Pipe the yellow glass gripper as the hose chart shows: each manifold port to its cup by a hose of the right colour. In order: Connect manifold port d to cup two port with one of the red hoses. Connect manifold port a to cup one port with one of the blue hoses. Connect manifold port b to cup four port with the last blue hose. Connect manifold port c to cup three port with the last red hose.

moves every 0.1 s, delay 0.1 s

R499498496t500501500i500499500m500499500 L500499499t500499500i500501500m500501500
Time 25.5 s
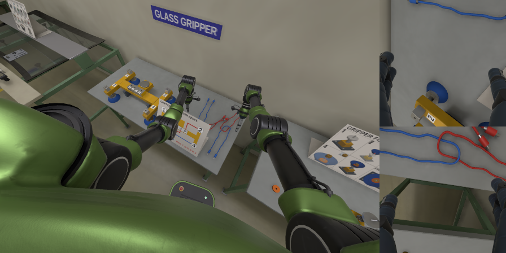C560 R587694371500600500531500595126t500425646i512574647m488574647e575608308 L502694416515588546473548417126t500575645i512426647m488426647e472632322

R506498496501499500500t500509500i500491500m500491500 L500496499501499499500t500491500i500509500m500509500
R516499497503496501500t500512500i500488500m500488500 L500491500502499496500t500488500i500512500m500512500
R531499496506493501500t500511500i500489500m500489500 L501484502504497493500t500489500i500511500m500511500
R544499496509489502500t500510499i500490499m500490499 L502476504506496489500t500489500i500511500m500511500
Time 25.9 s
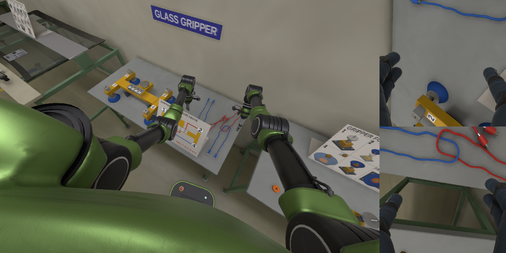C560 R591694371499600502528498596109t500436646i512562647m488562647e577608307 L502692416517587547475550417110t500564646i512437647m488437647e471633321

R558499493511485502500t500511500i500489500m500489500 L503467506508494485500t500489500i500511500m500511500
R570498491512479501500t500511500i500489500m500489500 L504456508510492481500t500489500i500511500m500511500
R578496484510474500500t500512500i500488500m500488500 L503447510512490477500t500489500i500511500m500511500
R581495474508470499500t500511500i500489500m500489500 L503439510514489474500t500489500i500511500m500511500
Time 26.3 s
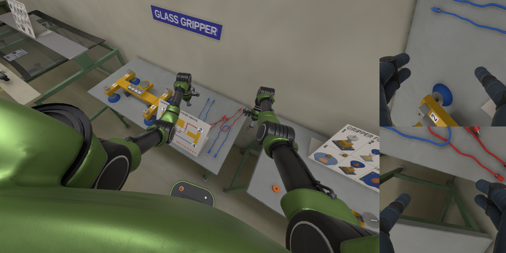C560 R611695370495599513509487599084t500449646i512550647m488550647e585614301 L504680419528578557491561421085t500552646i512449647m488449647e467637318

R579493463504469498500t500511500i500489500m500489500 L501436509515488472500t500489500i500511500m500511500
R574491450500468497500t500511500i500488500m500488500 L499434507515488470500t500489500i500511500m500511500
R566489440496469496500t500512500i500488500m500488500 L496437503515488470500t500489500i500512500m500512500
R558488431492470495500t500512500i500488500m500488500 L494440500515488469500t500488500i500512500m500512500
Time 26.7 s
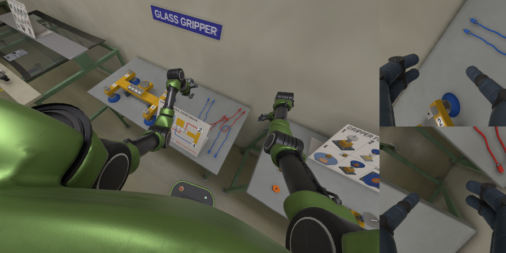C560 R634692358492599514476485596058t500462646i512537647m488537647e592622291 L504660422540557572521570432060t500539646i512462647m488462647e462641313

R550487425489472495500t500512500i500488500m500488500 L491446497515488469500t500488500i500512500m500512500
R543485421487475495500i500492500m500492500 L488451493515488469500t500488500i500512500m500512500
R542484421488479496500t500510497i500492498m500492498 L483457488515488468500t500494499i500505499m500505499
R544484425490483496500t500504500i500496500m500496500 L480462482515489466500t500484495i500513497m500513497
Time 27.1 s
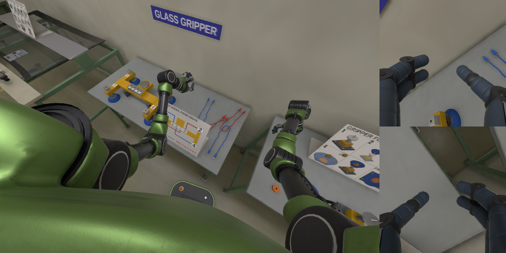C560 R650688335495600501450496586035t500474645i512525647m488525647e593633279 L501644421544531584552568448034t500526646i512475647m488475647e457647304

R552485433494488496500t500509497i500493498m500493498 L475466476515489465500t500495499i500503499m500503499
R560487443499493496500t500517494i500486496m500486496 L473468472514490466500t500487496i500510498m500510498
R563489453502497497500t500504499i500497499m500497499 L474471473511492472500t500503502i500498501m500498501
R559491461503499497500t500509497i500492498m500492498 L479473479508495479500t500505502
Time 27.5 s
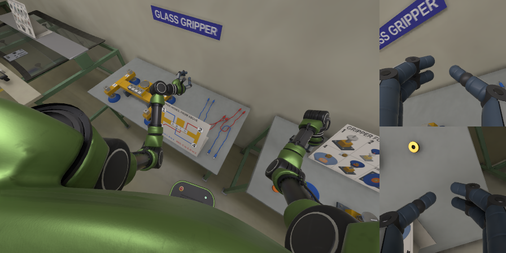C560 R667684316498600497441501581011t500487641i512515644m488515644e598636270 L494633415541504591578551463016t500515643i512483645m488483645e453653289

R551492468503499498500t500490504i500507503m500507503 L485476486505497487500
R541493474 L490479492
R528495482 L493484496
R516497489
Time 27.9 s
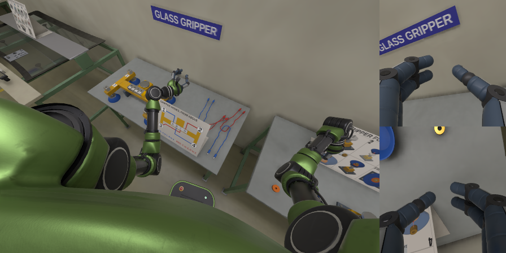C560 R681683308499600500441500580025t500479645i512521646m488521646e604634267 L490626411538496592584544467027t500522645i512479646m488479646e452654286

hold
hold
hold
hold
hold
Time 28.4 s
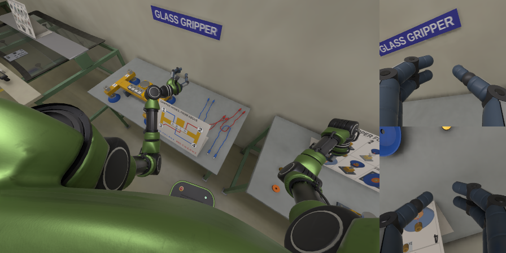C560 R683682306500600500440500580027t500478645i512522647m488522647e605633267 L490625411538496592584544467027t500522645i512479646m488479646e452654286

hold
R498498499 L498499498
R497498498
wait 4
B500501500
B502507502
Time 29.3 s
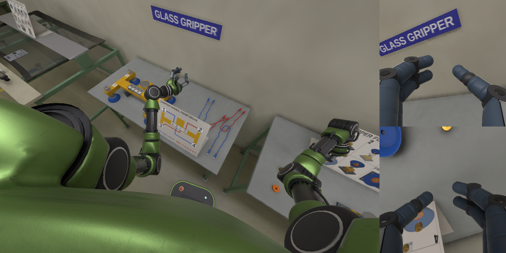C560 R683682306500600500440500580027t500478645i512522647m488522647e605634267 L490625411538496592584544467027t500522645i512479646m488479646e452654286

B505518505
B509530508
B513541510
R494496503 B516551513
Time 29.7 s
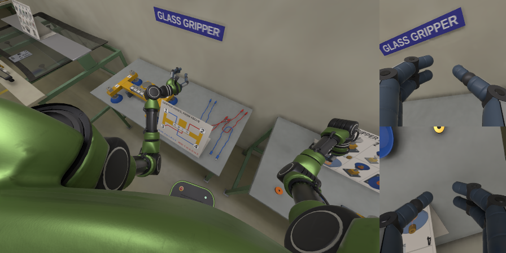C560 R681683307499600500440499580027t500478645i512522647m488522647e600634271 L488624412538496592584544468027t500522645i512479646m488479646e447654289

B517558515
B518562516
B519564516
B519564516
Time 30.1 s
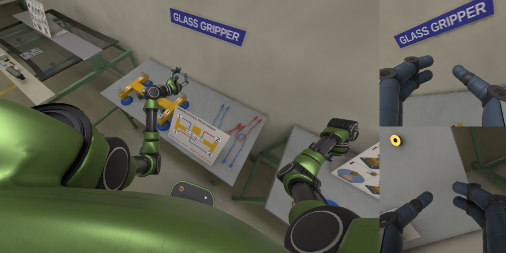C560 R683682306500600500440500580027t500478645i512522647m488522647e602634269 L489625411538496592584544467027t500522645i512479646m488479646e449654287

B518561516
B516555514
B514548512
B511538510
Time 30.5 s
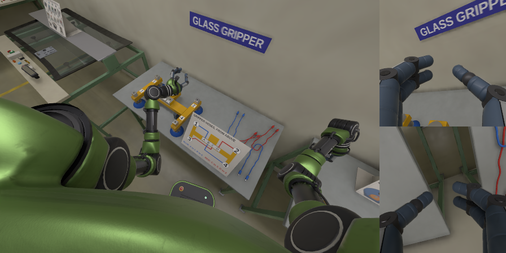C560 R684682306500600500440500580027t500478645i512522647m488522647e604634267 L490625410538496592584543467027t500522645i512479646m488479646e451654286

B508527508
B504515504
B504505501
B509500501
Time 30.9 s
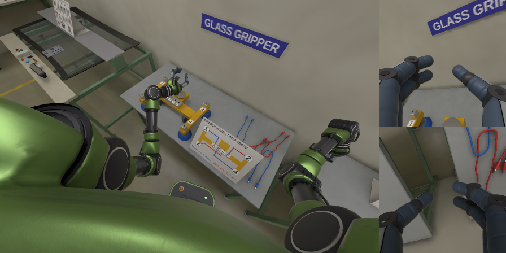C560 R684681305500600500440500580027t500478645i512522647m488522647e607634265 L490625410538496592584543467027t500522645i512479646m488479646e454654284

B518499502
B528500503
B537501504
B544502505
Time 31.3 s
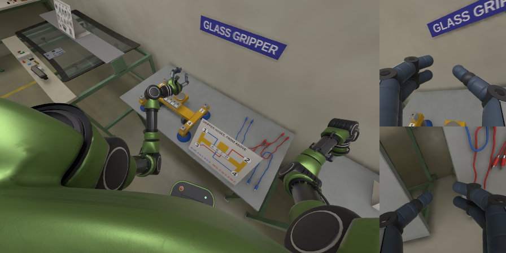C560 R683682308500600500440500580027t500478645i512522647m488522647e605633269 L490624412538495592584544468027t500522645i512479646m488479646e452654288

L498502503500500500500 B549502505
B552502505
B553502505
B553502505
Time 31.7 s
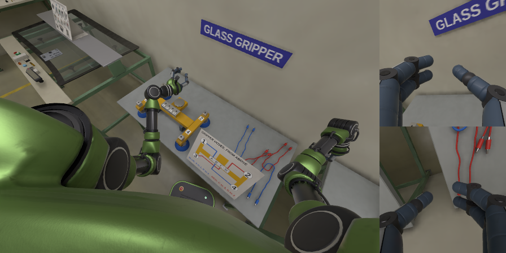C560 R683682306500600500440500580027t500478645i512522647m488522647e606633269 L490625411538496592584544468027t500522645i512479646m488479646e453654288

B551501505
B547501505
B541501505
B533502504
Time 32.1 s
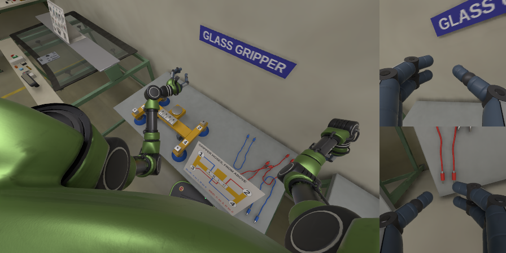C560 R683682306500600500440500580027t500478645i512522647m488522647e605634268 L490625411538496592584544468027t500522645i512479646m488479646e452654286

B524501503
B515501501
hold
hold
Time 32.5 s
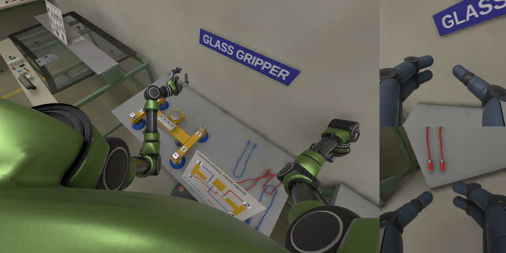C561 R683682305500600500440500580027t500478645i512522647m488522647e605634265 L489625410538496592584544468027t500522645i512479646m488479646e452654284

hold
hold
hold
hold
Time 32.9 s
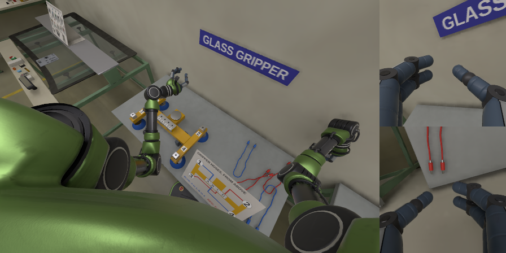C560 R683682307500600500440500580027t500478645i512522647m488522647e605634267 L490624411538495592584544468027t500522645i512479646m488479646e452654286

R499502500 L499503500
R499506498e500507500 L498507498e500507501
R498514497e500515501 L498514497e500516501
R499523498e501523501 L498523498e500524501
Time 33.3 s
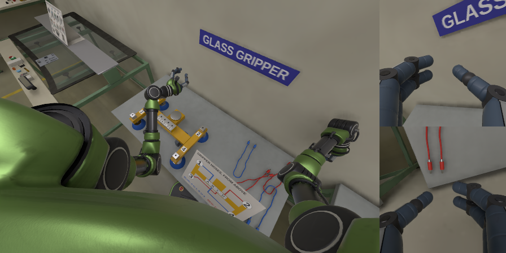C560 R683682306500600500440500580027t500478645i512522647m488522647e605634266 L490625411538495592584544468027t500522645i512479646m488479646e452655285

R499531499e501527501 L499531499e500528500
R499534500e501528501 L499535500e500529500
R499533500e500528501 L499534500e500529500
R499530499e500528501 L499531499e500529500
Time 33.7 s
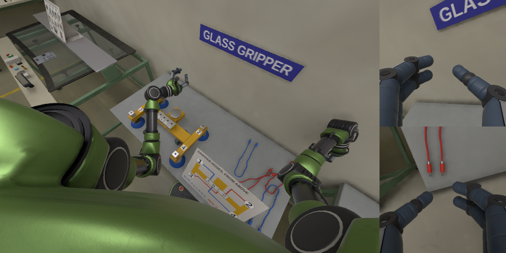C560 R683684306500600500441500580027t500478645i512522647m488522647e605635266 L490626411538495592584544468027t500522645i512479646m488479646e452655285

R499527499e501528501 L499527499e500529502
R499527499e501528501 L499528498e500529502
R499527499e501528501 L499528499e500529502
R499527499e501528501 L499528499e500529502
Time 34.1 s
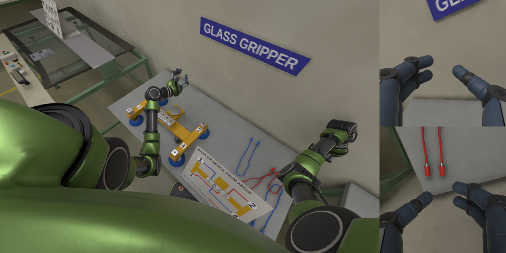C560 R683684306500600500440500580027t500478645i512522647m488522647e605635267 L490626411538495592584544468027t500522645i512479646m488479646e452655285

R499527499e501528501 L499528499e500529502
R499527499e501528501 L499527499e500529502
R499528499e501528501 L499528499e500529502
R499526499e501528501 L499526499e500529503
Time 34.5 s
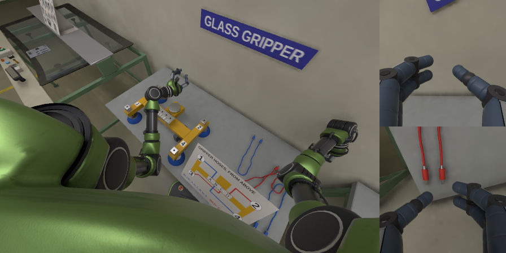C560 R683684306500600500440500580027t500478645i512522647m488522647e605635266 L490626411538495592584544468027t500522645i512479646m488479646e452655285

R499520499e501526502 L499521499e500527504
R499512500
hold
hold
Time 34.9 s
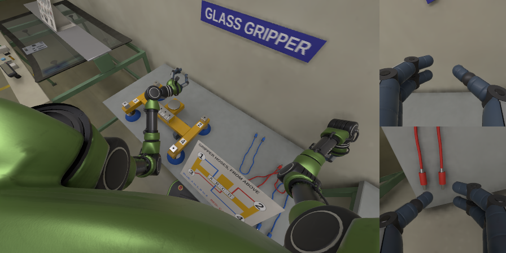C560 R683682306500600500440500580027t500478645i512522647m488522647e605634267 L490625411538495592584544468027t500522645i512479646m488479646e452654285

hold
hold
R498509498
R497519497
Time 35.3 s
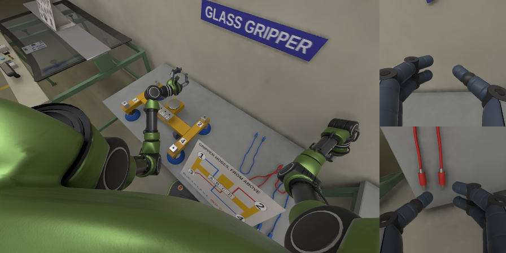C560 R683682306500600500440500580027t500478645i512522647m488522647e605634267 L490625411538495592584544468027t500522645i512479646m488479646e452654286

R496531496
R496538496
R497540496
R497538497
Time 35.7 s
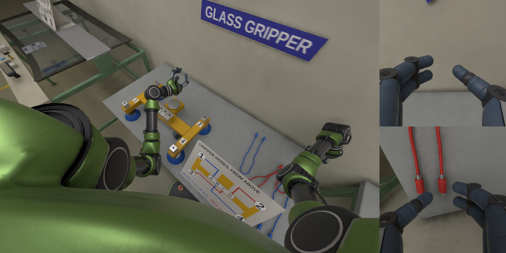C560 R682693305500600500440500580027t500478645i512522647m488522647e604635266 L490625411538495592584544468027t500522645i512479646m488479646e452654285

R498532498
R498525499
R498516499
hold
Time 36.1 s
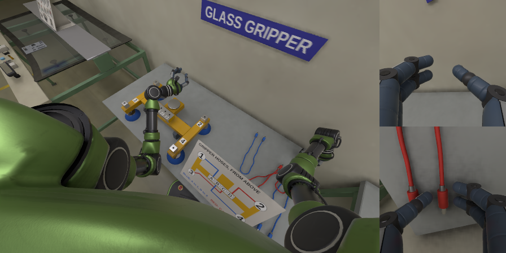C560 R682702305500600500441500580027t500478645i512522647m488522647e604635266 L490625411538495592584544468027t500522645i512479646m488479646e452654285

hold
Rt500504500i500495500m500495500
hold
hold
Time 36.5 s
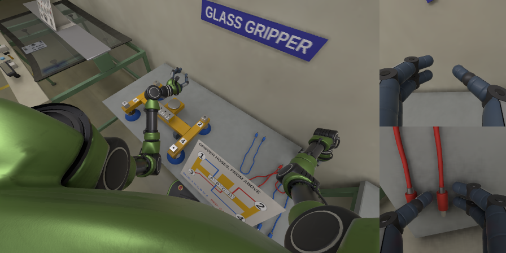C560 R682702305500600500440500580022t500480645i512519646m488519646e605635266 L490625411538495592584544468027t500522645i512479646m488479646e452654286

Rt500504500i500495500m500495500
Ri500496500m500496500
Rt500504500i500496500m500496500
Rt500504500i500496500m500496500
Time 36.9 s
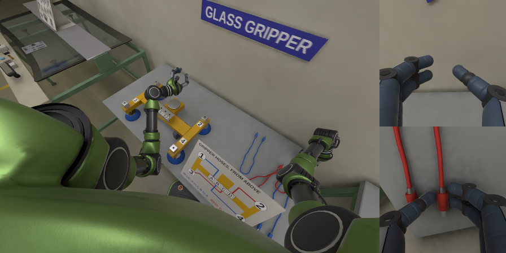C560 R682702305500600500441500580015t500483645i512515646m488514646e605635266 L490625411538495592584544468027t500522645i512479646m488479646e452654286

Ri500496500m500496500
Rt500499500i500496500m500501500
Ri500496500m500501500
Rt500505499i500497499m500496499
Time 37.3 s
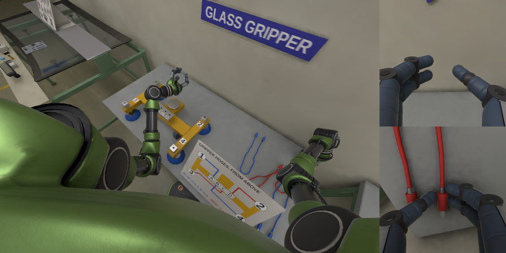C560 R682702305500600500440500580012t500483645i512511646m488514646e605635266 L490625411538495592584544468027t500522645i512479646m488479646e452654286

Rt500517493i500489495m500487495
Rt500528485i500481490m500478490
Rt500530483i500477488m500476488
hold
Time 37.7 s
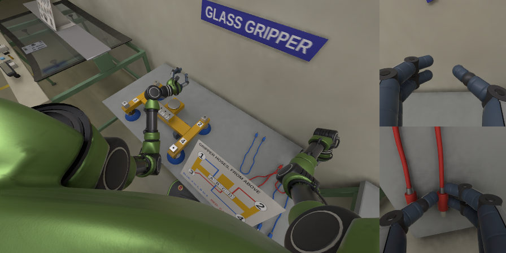C560 R682702305500600500440500580007t500487644i512510646m488512646e605635266 L490625411538495592584544468027t500522645i512479646m488479646e452654286

Rt500527484
hold
hold
R500494497504502503500
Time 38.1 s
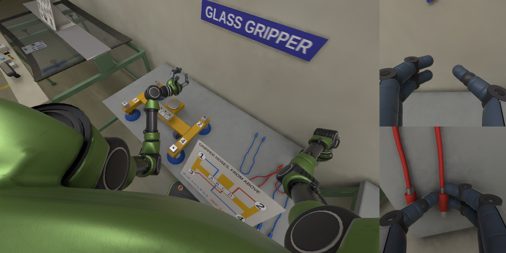C560 R682702305500600500440500580007t500487643i512510646m488513646e605635266 L490625411538495592584544468027t500522645i512479646m488479646e452654286

R501486496509504507500
R501476495515505512500
R499467495520505515500 L499499499
R496460494525504519500
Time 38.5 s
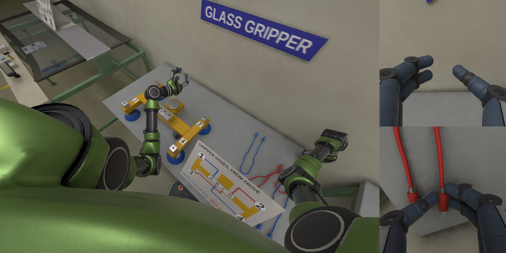C560 R682697304491599513445484582007t500487643i512510646m488513646e606635262 L490625411538495592584544468027t500522645i512479646m488479646e452654285

R493454494530502521500
R491448494535498521500
R491442493539495520500
R492436491542492517500
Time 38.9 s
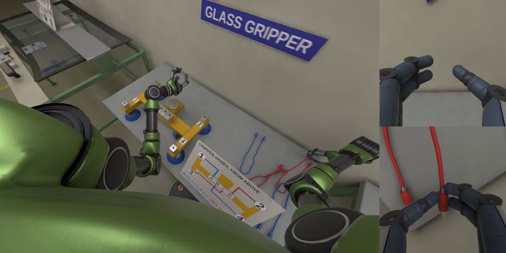C560 R679683304470585544453447571007t500487643i512510646m488513646e610636254 L490625411538495592584544468027t500522645i512479646m488479646e452654286

R494431490544491513500
R497428489544492508500
R498425489543493504500
R498424488541495502500
